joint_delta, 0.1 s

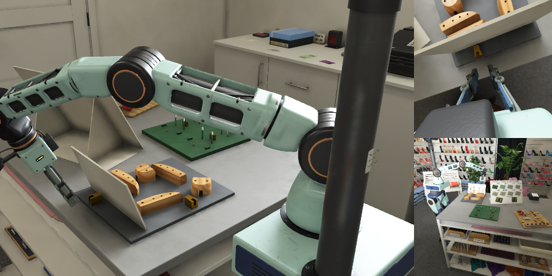R joints -34 69 -8 43 -12 83 129, 602 236 63, -5 -42 -91, -99 11 1, 31. Torso joints 429. Base. Camera -332 624 638, 67 -62 -40, -67 -74 1

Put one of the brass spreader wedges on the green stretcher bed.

R501494499515499491499500 B500500500
